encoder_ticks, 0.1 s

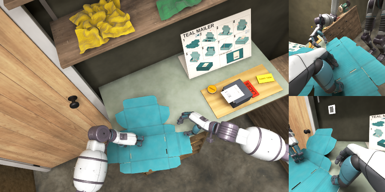R joints 48 40 -45 119 32 -46 62, 646 2 41, 7 63 -78, 98 11 18, 45, tips 21 25 153, 30 91 155, 6 91 155. L joints 66 54 -46 90 101 -84 -76, 654 307 23, 1 -1 -100, 19 98 -1, 59, tips 21 -18 153, 30 -97 155, 6 -97 154. Torso joints 485. Base. Camera 335 148 1200, 44 0 -90, -29 -95 -15
2594,2505,1532,3398,2414,1522,2755,45,21,25,153,30,91,155,6,91,155,2803,2659,1519,3077,3197,1095,1180,59,21,-18,153,30,-97,155,6,-97,154,485,0,0,2048

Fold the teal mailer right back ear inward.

2604,2490,1527,3379,2413,1523,2748,45,21,25,153,30,91,155,6,91,155,2794,2655,1518,3063,3198,1102,1163,57,21,-21,153,30,-97,155,6,-97,155,484,0,0,2048
